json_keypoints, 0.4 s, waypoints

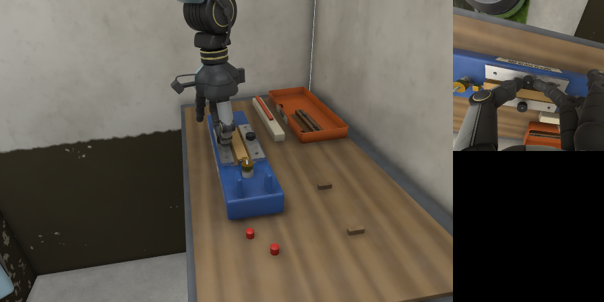R 649 33 103, 1 0 -100, 45 89 0, 19, tips 0 -23 175, 30 113 167, 0 20 177, -30 113 167. Camera 198 -486 455, 57 65 -50, 72 -69 -7
{"arm": {"points": [648.0, 33.7, 223.4, 639.9, 15.7, 103.4, 657.7, 50.8, 103.4], "thumb": [0.0, -22.7, 175.4], "index": [30.3, 112.5, 166.5], "middle": [0.0, 20.0, 177.2], "ring": [-30.3, 112.5, 166.7]}}

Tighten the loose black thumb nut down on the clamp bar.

{"arm": {"points": [647.5, 35.4, 221.4, 638.8, 16.6, 101.4, 657.5, 53.1, 101.3], "thumb": [0.0, -23.7, 175.4], "index": [30.3, 112.2, 166.4], "middle": [0.0, 20.7, 177.1], "ring": [-30.3, 111.9, 167.3]}}
